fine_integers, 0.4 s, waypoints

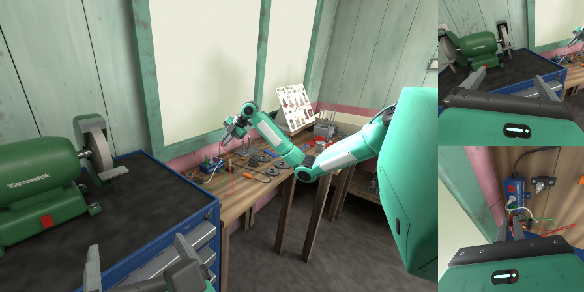R 705 -339 161, 54 15 -82, -83 22 -51, 11. L 512 347 283, 86 -51 -7, -50 -79 -34, 110. Base. Camera 320 482 539, 41 -82 -40, -89 -45 1
70459,-33874,16060,-16524,19724,-3265,1073,51218,34688,28254,19955,-9493,20472,11000,0,0,0

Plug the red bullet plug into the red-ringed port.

73695,-35977,14630,-11467,21403,-1288,0,51226,34705,28243,19945,-9494,20483,11000,-1,10,2
